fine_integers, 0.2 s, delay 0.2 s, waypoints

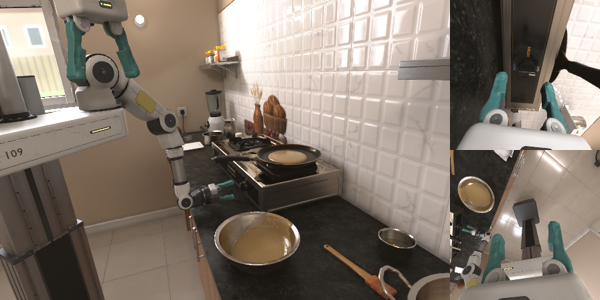R 454 -87 554, 0 0 -100, 0 -100 0, 72. L 303 505 65, 69 73 0, 12 -11 99, 56. Camera 772 -334 543, -47 83 -30, 88 47 -8
45431,-8683,55407,31400,9,-27,7200,30266,50531,6512,8743,17638,18848,5615

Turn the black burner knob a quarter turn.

45412,-8670,55414,31408,11,-5,7200,30971,51245,6484,8740,17642,18847,5615
